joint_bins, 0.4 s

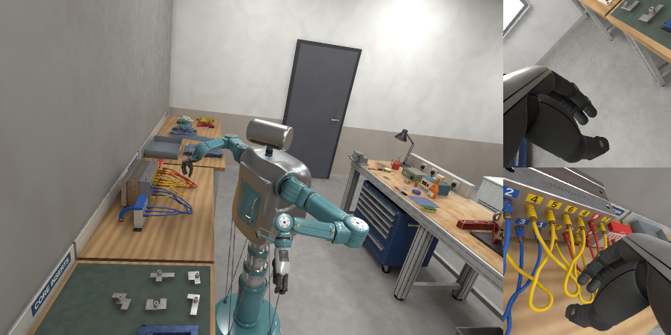R joints 105 109 -104 141 48 -98 100, 274 -503 237, 0 0 -100, 34 -94 0, 28, tips 15 25 125, 21 68 125, 4 68 125. L joints 113 110 -111 140 48 -100 97, 274 505 237, -1 -1 -100, -34 -94 1, 29, tips 15 -25 125, 21 -68 125, 4 -69 125. Torso joints 402. Base. Camera 848 1119 989, -50 -78 -36, -86 49 14

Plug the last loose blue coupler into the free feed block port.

done
